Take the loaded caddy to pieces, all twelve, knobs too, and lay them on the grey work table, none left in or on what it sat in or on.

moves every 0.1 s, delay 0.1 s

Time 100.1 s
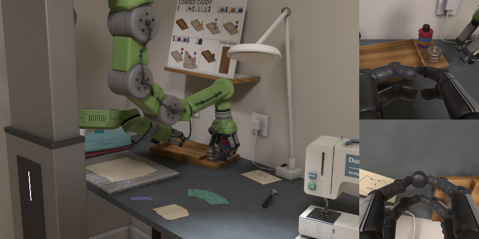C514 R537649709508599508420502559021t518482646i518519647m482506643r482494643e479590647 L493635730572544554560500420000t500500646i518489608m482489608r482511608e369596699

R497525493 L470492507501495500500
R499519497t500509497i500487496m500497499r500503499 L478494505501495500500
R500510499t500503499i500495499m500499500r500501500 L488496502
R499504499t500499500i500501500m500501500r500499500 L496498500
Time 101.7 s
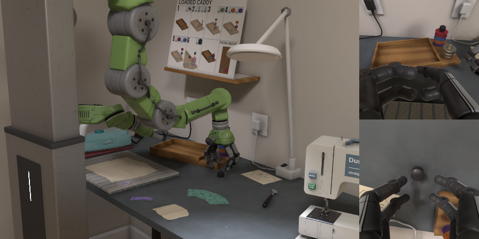C514 R535648710508599507420502559044t518472646i518532647m482527646r482473646e478589648 L481632733568544558565500424000t500500646i518489608m482489608r482511608e361593700

R489469538498500502500t500495500
R488479544498500503500
R489488545498500503500
R490496538498500502500
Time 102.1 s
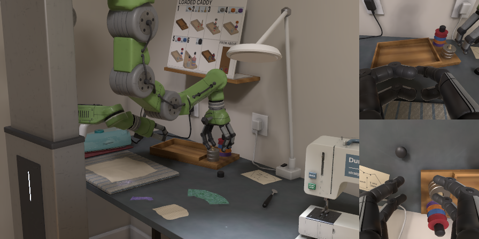C514 R530638728505600504420502559049t518467646i518532647m482533646r482467646e484583662 L480632733568544559565500424000t500500646i518489608m482489608r482511608e361593700

R492501527499500502500
R495502514500500502500
hold
R499499499
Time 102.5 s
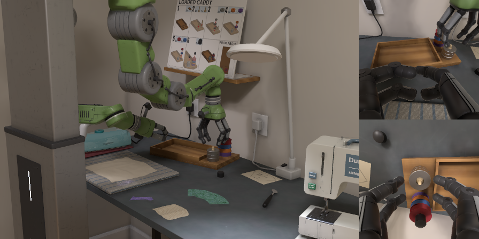C514 R528639736503600502420501559049t518467646i518532647m482533646r482467646e486580668 L480632733568544558565500424000t500500646i518489608m482489608r482511608e361593700

hold
R500500499
R500508499
R500519499t500501500i500499500
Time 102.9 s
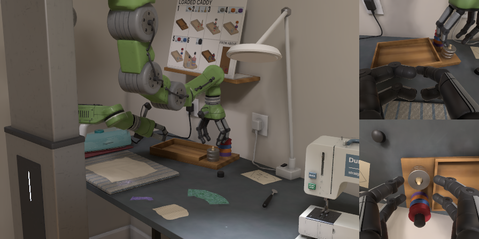C514 R528639735503600503420501559049t518467646i518532647m482533646r482467646e486580668 L480632733568544558565500424000t500500646i518489608m482489608r482511608e361593700

R499521499t500506500i500493500m500494500r500506500
R499516499t500511500i500488500m500489500r500511500
R500509499t500511500i500488500m500489500r500511500
R500503499t500504500i500499500m500496500r500504500
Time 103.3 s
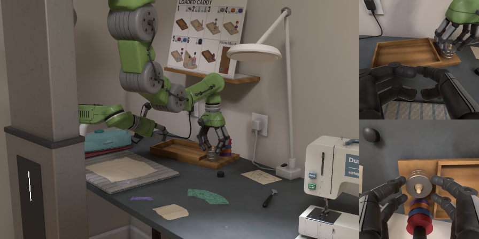C514 R528647735503600502420501559035t518475647i518526647m482525646r482475646e486582668 L480632733568544558565500424000t500500646i518489608m482489608r482511608e361593700

Rt500504498i500492497m500495498r500504498
Rt500510496i500483493m500487495r500512495
Rt500514494i500477491m500481493r500519493
Rt500510497i500485495m500489497r500511497
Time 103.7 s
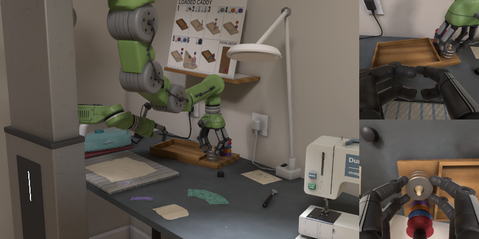C514 R528648735503600503420501559033t519475646i518524646m482523645r482476645e486582668 L480632733568544558565500424000t500500646i518489608m482489608r482511608e361593700

R499494499i500486496
R499486499 L499499499
R500480499e501492501
R500479499e501492501 Le500503500
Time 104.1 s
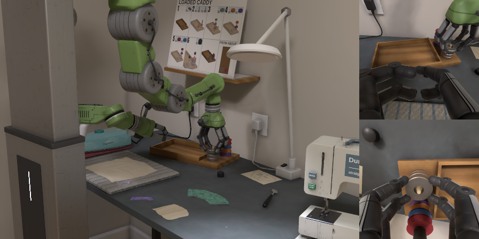C514 R528644735503600503420500559032t519475646i518524646m482523645r482477645e486581668 L480632733568544558565500424000t500500646i518489608m482489608r482511608e361592700

R499484500i500485496m500489497r500511497e501493502
R499493499t499512497i500483495m500486496r500514496
Rt499513496i500480494m500484495r500516495
Rt499515495i500479492m500483494r500518494
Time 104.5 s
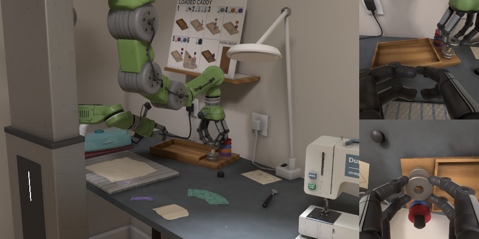C514 R528639735503600503420500559032t519476646i518524646m482523645r482477645e486579668 L480632733568544558565500424000t500500646i518489608m482489608r482511608e361593700

Rr500517494
R503495490
R508489477
R513494464
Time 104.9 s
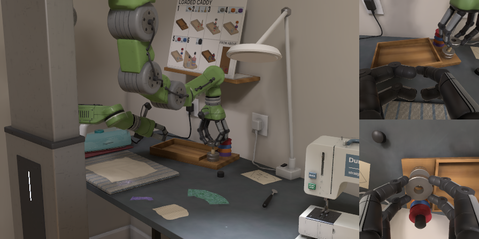C514 R529638733503600503420501559032t519476646i518523646m482523645r482477645e485580665 L480632733568544558565500424000t500500646i518489608m482489608r482511608e361593700

R518504454
R520511449
R520513448
R520516450
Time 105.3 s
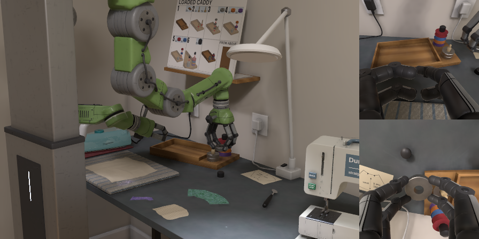C514 R537640713502600504420500559032t519476646i518523646m482523645r482477645e483585652 L480632733568544558565500424000t500500646i518489608m482489608r482511608e361593700

R519519451
R515525458
R511531467
R507529480
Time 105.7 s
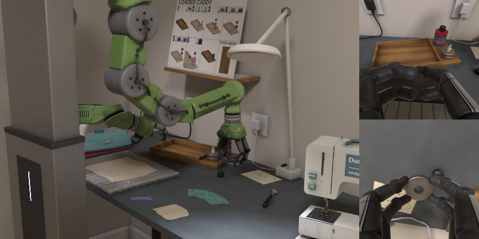C514 R544651693502600503420500559032t519476646i518523646m482523645r482477645e481589644 L480632733568544558565500424000t500500646i518489608m482489608r482511608e361593700

R503524491t499513495i501482494m501485495r501515495
R501515497t500506498i500491498m500493498r500507498
R499507499t500499500i500500501m500500501r500499500
R499501500t500499500i500501500m500501500
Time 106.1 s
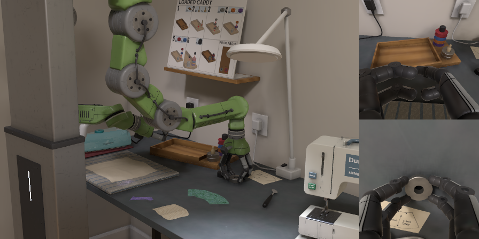C514 R546660689502600503420500559033t519475646i518524646m482523646r482476645e482590643 L481632733568544558565500424000t500500646i518489608m482489608r482511608e361593700

Rt500499500i500501500m500502500r500499500
Rt500498500i500502499m500502499r500499500
Rt500496500i500504500m500504500r500497500
Rt500494500i500508500m500506500r500493500
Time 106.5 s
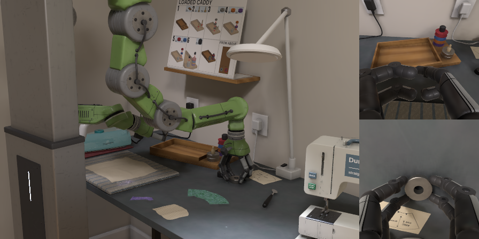C514 R546660689503600503420500559038t519472646i518526646m482526645r482474646e481591643 L480632733568544558565500424000t500500646i518489608m482489608r482511608e361593700

Ri500506500m500506501r500493501
Ri500505500
R499496500m500503501r500498501
R498488502
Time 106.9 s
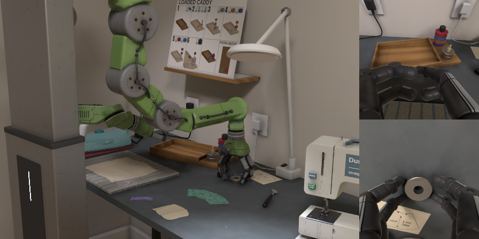C514 R546660689502600503420500559049t519467646i518533646m482532646r482467646e481590643 L480632733568544558565500424000t500500646i518489608m482489608r482511608e361593700

R496480506
R493474515i500500501
R489472526
R486474535
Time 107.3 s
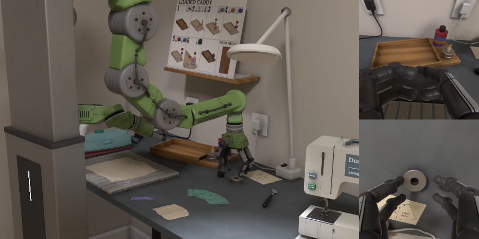C514 R543649696503600503420501559050t519467646i518533647m482533647r482467647e482588646 L480632733568544559565500424000t500500646i518489608m482489608r482511608e361593700

R483478539
R483481541
R482483542
R482483542
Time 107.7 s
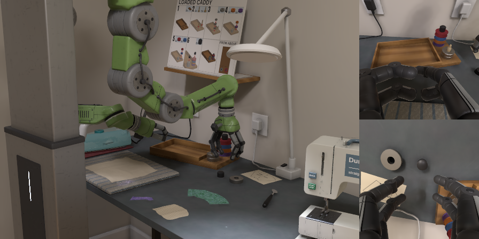C514 R537642712503600502420501559050t519467646i518533647m482533647r482467647e484584655 L480632733568544559565500424000t500500646i518489608m482489608r482511608e361593700

R483485541
R484488539
R486494534
R490503524
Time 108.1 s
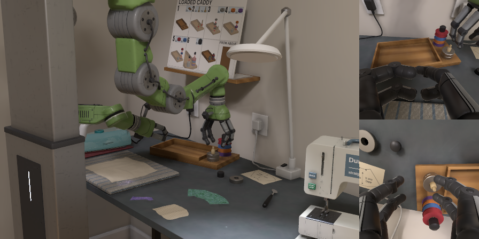C514 R529636732503600502420501559050t519467646i518533647m482533647r482467647e486580666 L480632733568544559565500424000t500500646i518489608m482489608r482511608e361593700

R494508513
R497506504
R499501500
hold
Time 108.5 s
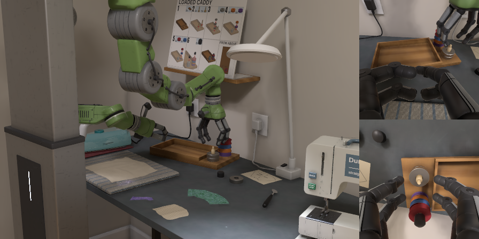C514 R528639735503600502420501559050t519467646i518533647m482533647r482467647e486580668 L480632733568544558565500424000t500500646i518489608m482489608r482511608e361593700

hold
R500510499
R500521499
R500524499
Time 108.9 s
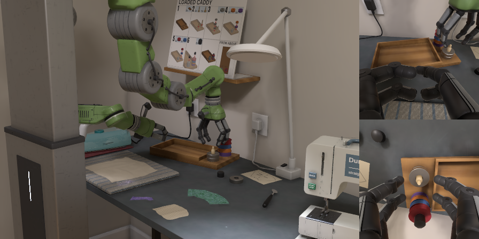C514 R528643735503600502420501559050t519467646i518533647m482533647r482467647e486581668 L480632733568544558565500424000t500500646i518489608m482489608r482511608e361593700

R500521500t499502501i500497500m500497500r500503500
R499515499t499508501i500491500m500492500r500509500
R499510499t500512500i500487500m500488500r500512500
R500505499t500512500i500488500m500488500r500512500
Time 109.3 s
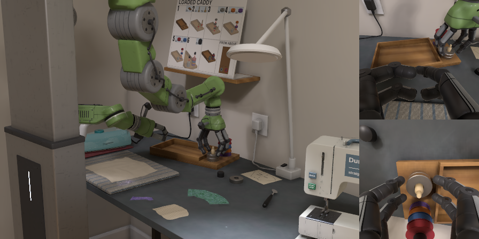C514 R528651735502600502420501559036t518474647i518526647m482526647r482474647e486583668 L480632733568544558565500424000t500500646i518489608m482489608r482511608e361593700

Rt500504498i500494498m500495498r500505498
Rt500508496i500486494m500488495r500511495
Rt500514494i500477491m500480492r500519492
Rt500513496i500481493m500482494r500517494
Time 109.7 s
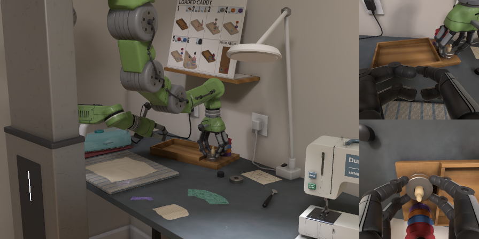C514 R528651735503600503420501559032t519476646i518524646m482523646r482477646e486583668 L480632733568544558565500424000t500500646i518489608m482489608r482511608e361593700

R499497500t499510497i500486495m500487496r500512496
R499487499
R499476499
R500471500t499512496i500483494m500485495r500515495
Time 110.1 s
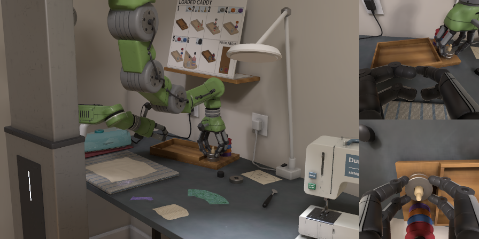C514 R528648735503600503420500559032t519476646i518524646m482523646r482477646e486582668 L480632733568544558565500424000t500500646i518489608m482489608r482511608e361593700

R500473499t499513495i500481493m500483494r500517494
R500482500t500515495i500479492m500481493r500519493
hold
hold
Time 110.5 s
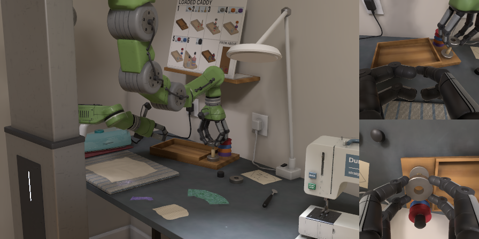C514 R528639735503600503420500559031t519476646i518523646m482523645r482478645e486580668 L480632733568544558565500424000t500500646i518489608m482489608r482511608e361593700

hold
R499493487
R498490474
R497497461
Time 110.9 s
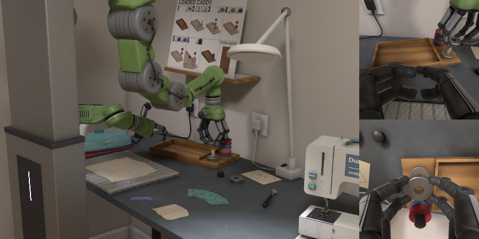C514 R528638732503600503420500559031t520476646i518523646m482522645r482478645e484582664 L480632733568544558565500424000t500500646i518489608m482489608r482511608e361593700

R496506453e486510465
R496512450 Le501501500
R497515451
R497520453e482510467
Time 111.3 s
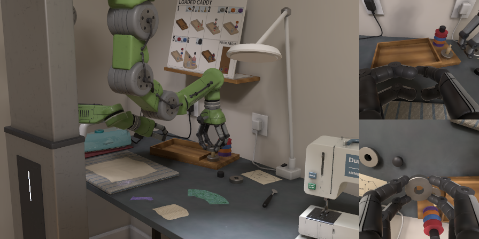C514 R526642710503600504420500559031t520476646i518523646m482522645r482478645e476588648 L480632733568544558565500424000t500500646i518489608m482489608r482511608e361594700

R498523457e482507471
R497528465e485508478
R497530475e489507485
R498525486e494505492
